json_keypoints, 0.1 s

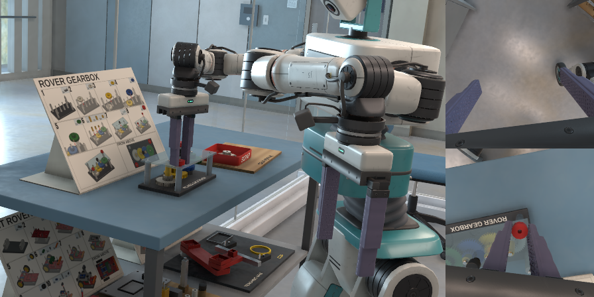R 420 -181 942, 0 0 -100, 87 50 0, 25. L 314 517 994, 0 0 -100, 0 -100 0, 128. Base. Camera 756 1340 1351, -27 -93 -23, -96 26 8
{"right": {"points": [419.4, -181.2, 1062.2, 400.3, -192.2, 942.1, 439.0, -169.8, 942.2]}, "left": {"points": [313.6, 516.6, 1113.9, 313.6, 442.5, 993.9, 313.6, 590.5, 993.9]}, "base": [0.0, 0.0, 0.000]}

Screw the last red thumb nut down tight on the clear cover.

{"right": {"points": [419.4, -181.0, 1062.2, 390.0, -183.8, 942.2, 449.4, -178.1, 942.3]}, "left": {"points": [313.7, 516.5, 1114.0, 313.7, 442.6, 994.0, 313.7, 590.6, 994.0]}, "base": [-0.2, 0.0, 0.000]}
